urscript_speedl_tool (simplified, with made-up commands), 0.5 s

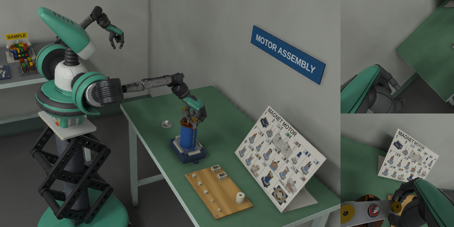R 145 929 1404, -1 100 -1, 99 1 -16, 27, tips 15 26 124, 24 68 125, 7 68 126, -10 40 66, -22 39 59. L -277 822 1970, -1 100 0, -97 -1 -26, 8, tips 15 -31 124, 15 -63 126, 7 -44 74, -10 -40 66, -22 -39 59. Base. Camera 1161, 2 54 84, 100 -3 0

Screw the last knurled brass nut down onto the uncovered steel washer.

right: speedl(in_tool([0.004, 0.002, -0.003, -0.03, -0.02, -1.79]), a=5)
right: rq_move(182)
right: set_thumb([0.000, 0.000, 0.000])
right: set_index([0.000, 0.000, 0.000])
right: set_middle([0.000, 0.000, 0.000])
right: set_ring([0.000, 0.000, 0.000])
right: set_little([0.000, 0.000, 0.000])
left: speedl(in_tool([0.000, 0.000, 0.000, 0.00, 0.00, 0.00]), a=5)
left: rq_move(236)
left: set_thumb([0.000, 0.000, 0.000])
left: set_index([0.000, 0.000, 0.000])
left: set_middle([0.000, 0.000, 0.000])
left: set_ring([0.000, 0.000, 0.000])
left: set_little([0.000, 0.000, 0.000])
set_base([0.000, 0.000, 0.000])
